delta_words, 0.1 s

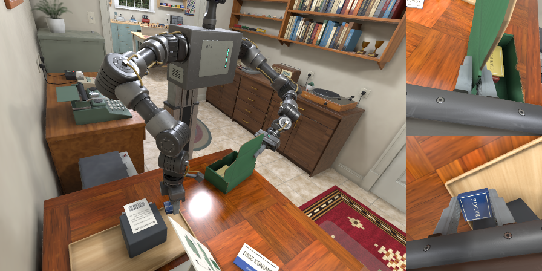R -29 598 491, 5 100 2, 36 0 -93, 44. L 301 523 748, -64 50 -58, -67 0 74, 8. Base. Camera 668, 7 52 85, 99 -13 0

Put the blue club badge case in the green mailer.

R right 3 up 1 away 3 tipaway 0 close 7 L right 0 close 4 B500500500
